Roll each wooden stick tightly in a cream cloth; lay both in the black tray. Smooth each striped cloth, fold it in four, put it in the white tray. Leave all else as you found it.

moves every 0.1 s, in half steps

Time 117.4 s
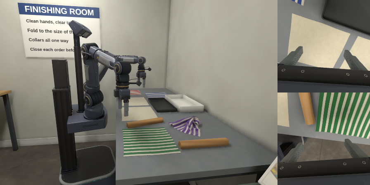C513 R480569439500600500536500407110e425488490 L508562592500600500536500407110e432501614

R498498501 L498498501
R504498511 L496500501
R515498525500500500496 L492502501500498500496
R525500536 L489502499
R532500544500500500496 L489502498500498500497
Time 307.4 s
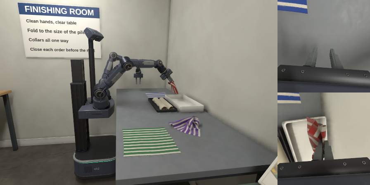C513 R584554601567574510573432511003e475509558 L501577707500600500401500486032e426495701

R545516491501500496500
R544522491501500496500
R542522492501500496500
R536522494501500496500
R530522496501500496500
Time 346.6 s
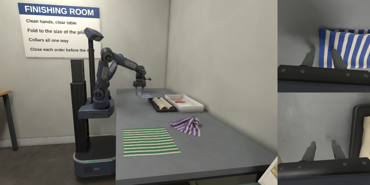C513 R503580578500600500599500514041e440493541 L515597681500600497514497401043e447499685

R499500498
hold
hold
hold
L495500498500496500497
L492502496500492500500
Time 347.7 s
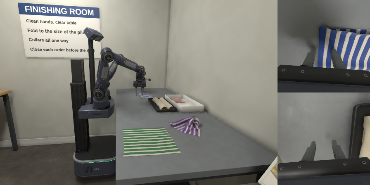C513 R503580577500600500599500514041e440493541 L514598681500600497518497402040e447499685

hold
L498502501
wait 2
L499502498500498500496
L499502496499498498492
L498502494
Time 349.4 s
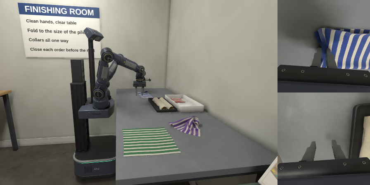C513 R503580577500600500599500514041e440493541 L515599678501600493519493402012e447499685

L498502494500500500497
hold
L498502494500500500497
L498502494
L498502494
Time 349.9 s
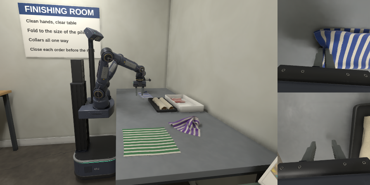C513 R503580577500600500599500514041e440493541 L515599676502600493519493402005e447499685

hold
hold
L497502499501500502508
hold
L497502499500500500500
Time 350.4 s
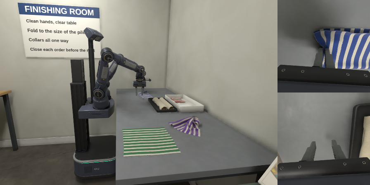C513 R503580577500600500599500514041e440493541 L515599676501600493519493402006e448499684

hold
hold
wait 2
L497492499
L499482496503500501500
L499472492506500500500
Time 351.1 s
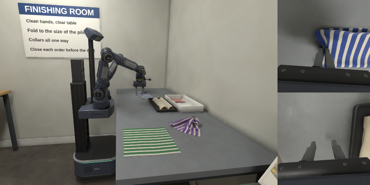C513 R503580578500600500599500514041e440493541 L515596675501600494519494402006e447499684

L499468490506500500500
L500470487507500502500
L502472482510500503500
L502474476511500502500
L502476474513500500500
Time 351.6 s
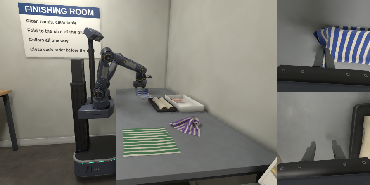C513 R503580577500600500599500514041e440493541 L516589670499600503519503402005e446497679

L503480478511500501500
L502484482509500501500
hold
hold
hold
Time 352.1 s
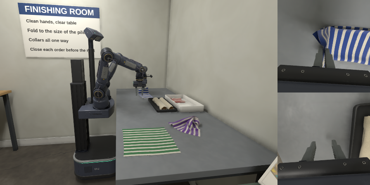C513 R503580577500600500599500514041e440493541 L516586667499600508519508402005e446497675

L498498501
hold
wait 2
L499496492503500501500
L502492480504500501500
L505490471504500501500
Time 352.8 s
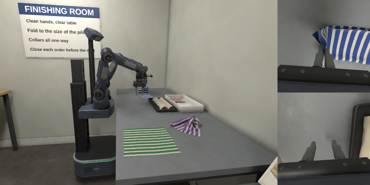C513 R503580577500600500599500514041e440493541 L517585664499599510519510402005e446497673

L506488468506500500500
L505488466506500500500
L506488462507502502500
L504492463507500502500
L506494462506500500500
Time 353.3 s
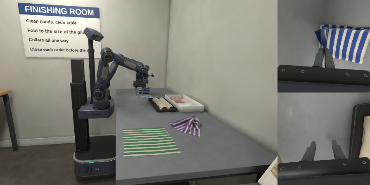C513 R503580577500600500599500514041e440493541 L519583655497599517518517403005e449498666

L507500459506500500500
L507504458509500501500
L507508458509502501500
L507510459507502502500
L506512462506500500500
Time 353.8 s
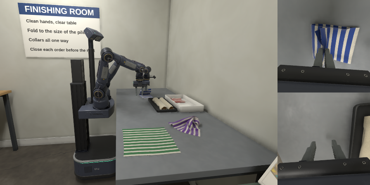C513 R503580577500600500599500514041e440493541 L521585643496597524517524404005e453503657

L504512467506500500500
L503512472
L504514475502500499500
L503518478502500499500
L504520480503500501500
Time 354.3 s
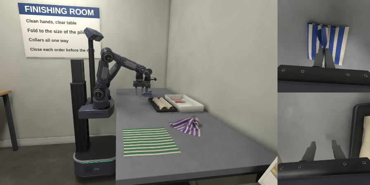C513 R503580577500600500599500514041e440493541 L523589635496596527517528405005e457507650

L502518482
L501516483502500499500
L502512487
L501510491502500499500
L499506496
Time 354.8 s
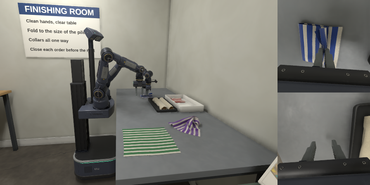C513 R503580577500600500599500514041e440493541 L524593632496596529517529406005e459510646

L497500499
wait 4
L499498503
hold
hold
L499500503
hold
hold
hold
L497500499497500499500
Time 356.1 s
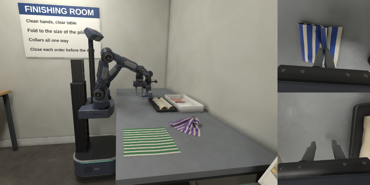C513 R503580577500600500599500514041e440493541 L524593632496596529517529406005e459511646

L499500496
L499500496498498501500
hold
hold
hold
L497500499497500499510
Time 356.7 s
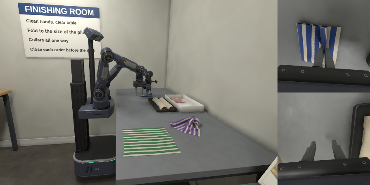C513 R503580577500600500599500514041e440493541 L524594631496596528518528406005e459511646

L499500496495500498512
L498500494493500498500
L499500492493500498518
L501500491491500499500
L499500492489500499512
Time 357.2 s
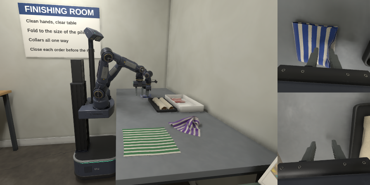C513 R503580577500600500599500514041e440493541 L524594629497598522518522404027e459510647

L499500490487500498500
L500500487482500496508
L501498489482500498500
L499496492487500498500
L499498496493500498500
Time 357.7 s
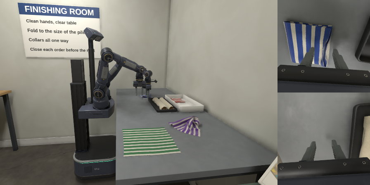C513 R503580577500600500599500514041e440493541 L525594626499600508519508402048e459508652

hold
hold
hold
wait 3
L498490505497500499492
L498480511496500499477
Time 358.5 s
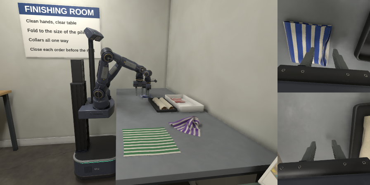C513 R503580577500600500599500514041e440493541 L525593626499600506519506402046e458507653

L494482521491500499500
L493492530489500498473
L494500538489500498500
L492506539489502499500
L494516527492500501500
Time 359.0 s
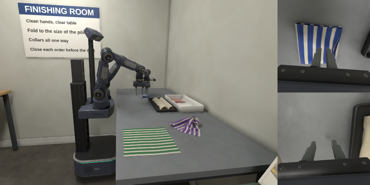C513 R503580577500600500599500514041e440493541 L523592634501600496518496402012e456504663

L496522514496500499500
L498522505
L497518503e504504492
L499514503
L498508501
